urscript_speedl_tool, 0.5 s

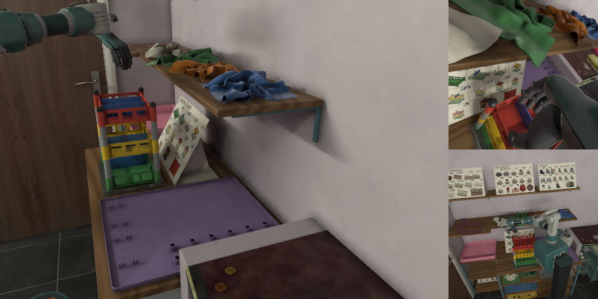R -424 235 1481, 6 99 13, 87 1 -50, 47, tips 15 16 124, 21 77 126, 4 78 126, -12 78 122, -28 79 109. Base. Camera 679, 0 38 92, 100 -1 0

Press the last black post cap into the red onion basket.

speedl(in_tool([-0.129, 0.064, -0.085, 0.00, 0.00, -0.01]), a=5)
rq_move(133)
set_thumb([0.000, 0.000, 0.000])
set_index([0.000, 0.000, 0.000])
set_middle([0.000, 0.000, 0.000])
set_ring([0.000, 0.000, 0.000])
set_little([0.000, 0.000, 0.000])
set_base([0.000, 0.000, 0.000])
